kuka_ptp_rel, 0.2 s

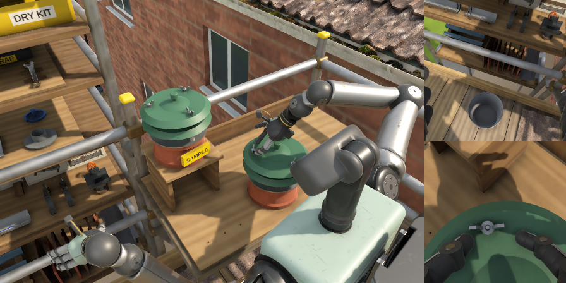R joints 144 75 -122 133 -66 9 -154, 489 -269 251, 47 28 -84, 58 -81 5, 42, tips 0 -31 145, 23 93 136, 0 29 147, -23 99 133. L joints 30 -4 28 131 7 -109 59, 571 400 240, 77 7 -64, 9 -100 0, 126, tips 0 76 145, 23 -74 146, 0 -74 147, -23 -74 146. Torso joints 643. Base. Camera -112 475 1052, 59 -51 -63, -67 -74 -4

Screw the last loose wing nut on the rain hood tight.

R: PTP_REL {A1 -0.68, A2 -1.56, A3 0.03, A4 -1.97, A5 -0.31, A6 0.74, A7 -0.58}
R: GRIP(41.8)
R: SET_index({index_x 0.0, index_y 3.6, index_z -2.7})
R: SET_ring({ring_x 0.0, ring_y 1.3, ring_z -0.6})
L: PTP_REL {A1 0.01, A2 -0.01, A3 0.03, A4 -0.11, A5 0.01, A6 0.07, A7 -0.03}
